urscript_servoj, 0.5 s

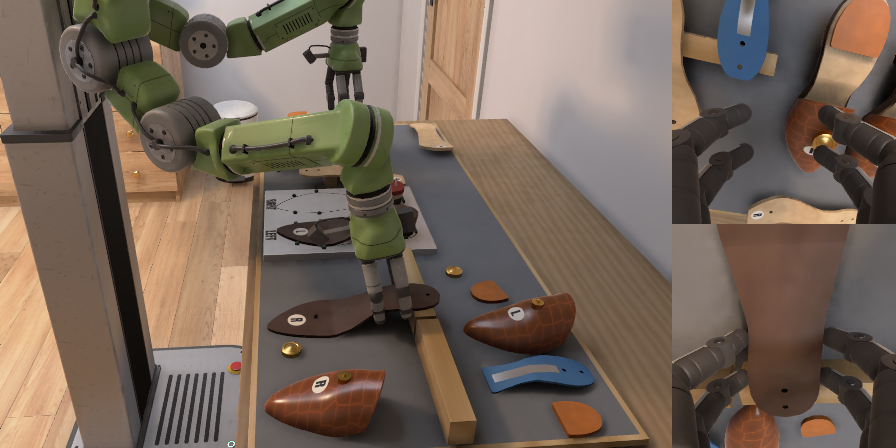R joints 36 -26 68 65 145 122 13, 426 -415 47, 20 0 -98, 0 100 0, 55, tips 19 -34 147, 18 37 147, -18 36 147, -18 -37 147. L joints 0 -39 90 64 65 -154 -14, 423 200 125, 0 0 -100, -19 98 0, 51, tips 19 34 147, 18 -33 147, -18 -33 147, -18 34 147. Torso joints 701. Base. Camera 281 -1136 565, 8 87 -48, 100 -9 1
servoj([0.6340, -0.4593, 1.1947, 1.1421, 2.5286, 2.1244, 0.2353]) # right
rq_move(143) # right
set_thumb([0.019, -0.034, 0.147]) # right
set_index([0.018, 0.037, 0.147]) # right
set_middle([-0.018, 0.036, 0.147]) # right
set_ring([-0.018, -0.037, 0.147]) # right
servoj([0.0077, -0.6725, 1.5733, 1.1095, 1.1371, -2.6871, -0.2483]) # left
rq_move(152) # left
set_thumb([0.019, 0.034, 0.147]) # left
set_index([0.018, -0.033, 0.147]) # left
set_middle([-0.018, -0.033, 0.147]) # left
set_ring([-0.018, 0.034, 0.147]) # left
set_torso([0.701])
set_base([0.000, 0.000, 0.0000])

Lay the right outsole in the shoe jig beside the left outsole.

servoj([0.6114, -0.4558, 1.2385, 1.1365, 2.4889, 2.1858, 0.2250]) # right
rq_move(177) # right
set_thumb([0.019, -0.020, 0.143]) # right
set_index([0.018, 0.015, 0.142]) # right
set_middle([-0.018, 0.014, 0.142]) # right
set_ring([-0.018, -0.014, 0.142]) # right
rq_move(151) # left
set_index([0.018, -0.034, 0.147]) # left
set_middle([-0.018, -0.034, 0.147]) # left
set_ring([-0.018, 0.033, 0.147]) # left
set_base([0.000, 0.000, 0.0001])
